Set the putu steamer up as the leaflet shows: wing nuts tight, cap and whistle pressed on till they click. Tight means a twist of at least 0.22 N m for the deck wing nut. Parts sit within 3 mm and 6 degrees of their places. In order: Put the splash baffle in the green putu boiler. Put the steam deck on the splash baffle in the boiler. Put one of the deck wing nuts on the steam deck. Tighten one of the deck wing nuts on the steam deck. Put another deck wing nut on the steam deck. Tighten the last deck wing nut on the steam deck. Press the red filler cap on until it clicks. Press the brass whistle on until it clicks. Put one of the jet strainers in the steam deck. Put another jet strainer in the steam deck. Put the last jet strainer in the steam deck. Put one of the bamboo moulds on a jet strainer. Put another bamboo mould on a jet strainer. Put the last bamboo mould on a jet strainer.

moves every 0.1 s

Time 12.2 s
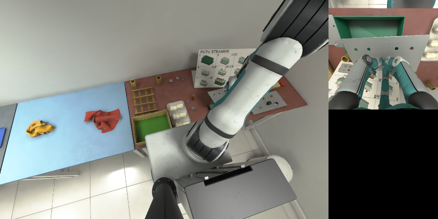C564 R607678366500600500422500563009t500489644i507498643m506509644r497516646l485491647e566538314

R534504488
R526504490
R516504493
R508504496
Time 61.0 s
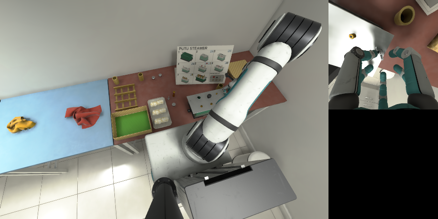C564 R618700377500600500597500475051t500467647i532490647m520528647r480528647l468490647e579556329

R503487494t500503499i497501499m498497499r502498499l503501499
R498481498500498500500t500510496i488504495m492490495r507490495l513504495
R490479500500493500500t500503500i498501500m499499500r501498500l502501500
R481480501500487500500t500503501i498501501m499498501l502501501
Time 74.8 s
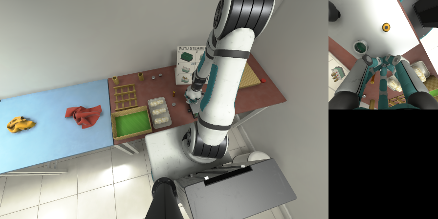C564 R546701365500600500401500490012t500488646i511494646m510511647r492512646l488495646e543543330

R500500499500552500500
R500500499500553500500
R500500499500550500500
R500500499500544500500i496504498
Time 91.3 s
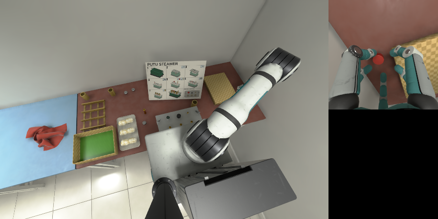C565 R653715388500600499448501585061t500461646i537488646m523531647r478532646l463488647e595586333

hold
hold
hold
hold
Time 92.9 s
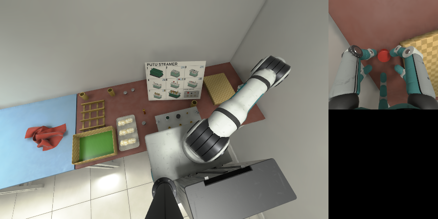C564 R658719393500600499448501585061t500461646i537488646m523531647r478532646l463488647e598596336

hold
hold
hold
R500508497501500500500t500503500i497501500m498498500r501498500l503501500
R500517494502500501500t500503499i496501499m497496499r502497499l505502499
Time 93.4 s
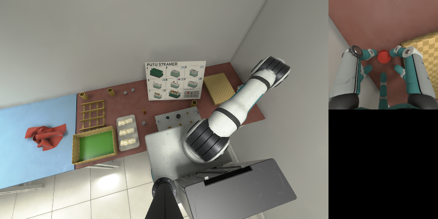C564 R658722392500600500448500585059t500463646i536489646m522530647r478531646l464488647e599597336

R500518495t500510497i486504495m491488495r508488495l515505495
R500512498t500501500i499500500m499499500r500499500l501500500
R500506499t500502500i496501499m497497499r502497500l504501499
Rt500496502i506498503m503505503r497504503l494498503
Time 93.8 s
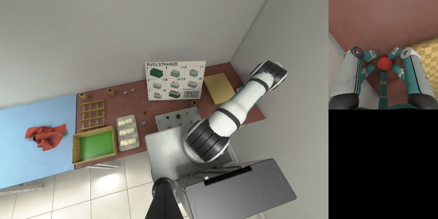C564 R658727391499600501448499585048t500467645i530490645m518525645r481526645l471490645e600602335

Ri504499502
Rt500498501l496499501
Rt500501500i499500500m500499500r500499500l501501500
R499499499t500505500i495502500m497495500r503496500l505502500
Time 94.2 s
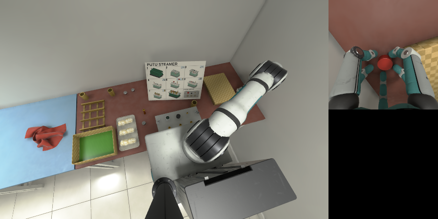C564 R658727391499600501448499585053t500465646i533489647m520528647r480528646l468490647e600602335

hold
Rt500505500i495502500m497496500r503496500l505501500
Rt500505500i495502500m497495500r503496500l505502500
Rt500505500i495501500m497496500r503496500l505502500
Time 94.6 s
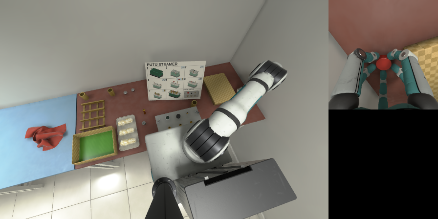C564 R658727391499600501448499585039t500472646i527492647m516522647r483523647l474492647e600602335

Rt500505500i495501500m497495500r503496500l505502500
Rt500505500i495502500m498498500r503496500l506502500
Rt500499500i499500500m499499499r502498500l501500499
Rt500509496i487504494m491488493r508490494l514504493
R499499499t500518490i475508485m484478484r515479485l525508484
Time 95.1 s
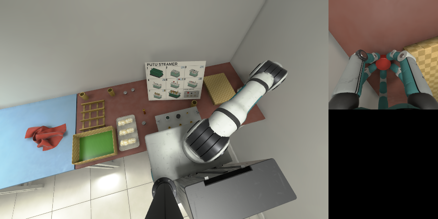C564 R658727391499600501448499585034t500474647i524492647m515520647r485520647l476492647e600602335

Rt500525485i467511477m479471477r519473478l533511477
Rt500524486m480472478l532510478
R499497499
R499490499
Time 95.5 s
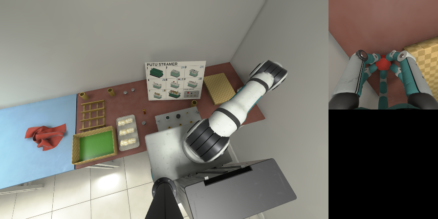C564 R658727391499600501448499585032t500476646i523492646m514519646r486519646l477493646e600601335

R499481499
R499469499
R498459499
R498454499
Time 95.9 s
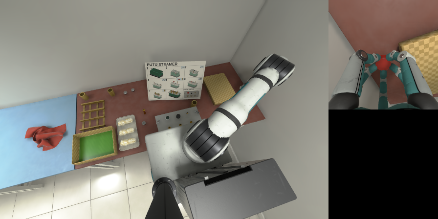C564 R658715391499600501448499585032t500476646i523492646m514519646r486519646l477493646e598591334

R497456498
R492462496500499500500
R485469493500498500500
R471476487500497500500
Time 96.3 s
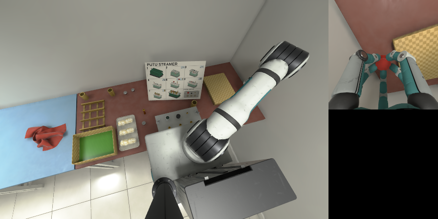C564 R654699390500600502447498585032t500476646i523492646m514519646r486519646l477493646e594577331

R458480481499496501500
R449484477499495501500
R445487475500494500500
R444490474500493500500
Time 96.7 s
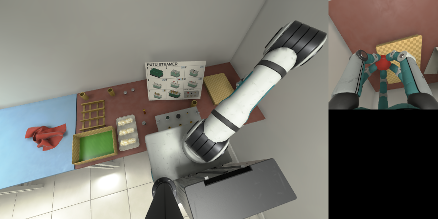C564 R634692381500600501441499581032t500476646i523492646m514519646r486519646l477493646e584558327

R444491474500493501500
R445493475499494501500
R446493476499495501500
R451494478500495501500
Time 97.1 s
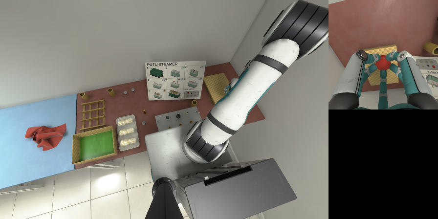C564 R613689372499600501434499575032t500476646i523492646m514519646r486519646l477493646e572545321

R459494480500496500500
R467495484500497500500
R474496488500498501500
R483498492
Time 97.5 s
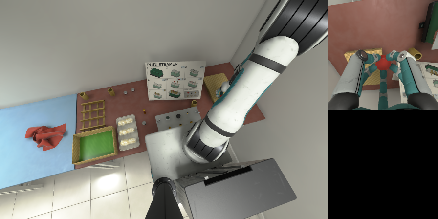C564 R596687364499600501430499571032t500476646i523492646m514519646r486519646l477493646e565539317

R490498495
R495499497
R499499499500499500500
hold
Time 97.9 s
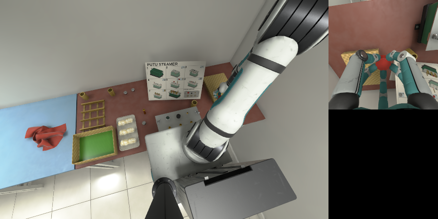C564 R593686363499600501430499571032t500476646i523492646m514519646r486519646l477493646e563538316

Rm482472479l531509480
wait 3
R500500500
hold
hold
R500499499
hold
B500502500
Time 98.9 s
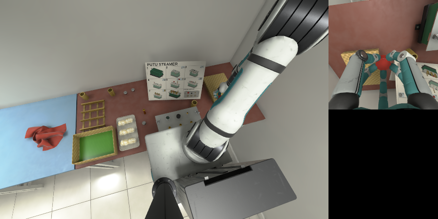C564 R593687363499600501429499571032t500476646i523492646m514519646r486519646l477493646e563538316

B500509500
B499519500
B498529500
B498538500
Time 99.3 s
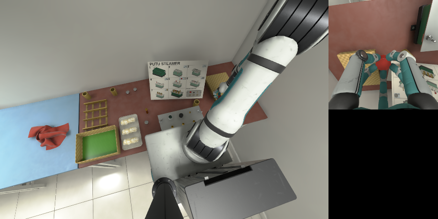C564 R592687362499600501429498571032t500476646i523492646m514519646r486519646l477493646e562538316

B498546500
B497552500
B496557500
B496562500
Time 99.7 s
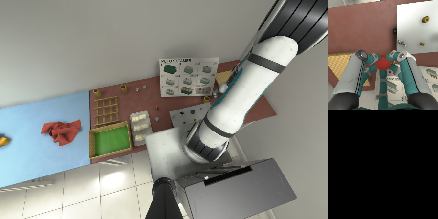C564 R593687363499600501429499571032t500476646i523492646m514519646r486519646l477493646e563538316

Rr517473480l531508480 B497565500
B497566500
B497566500
B496564500
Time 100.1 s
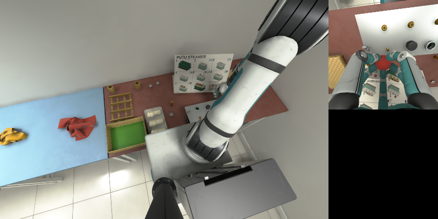C564 R593687363499600501429499571031t500476646i523492646m514519646r486519646l477493646e563538316

B497560500
B497555500
B497549500
B498542500
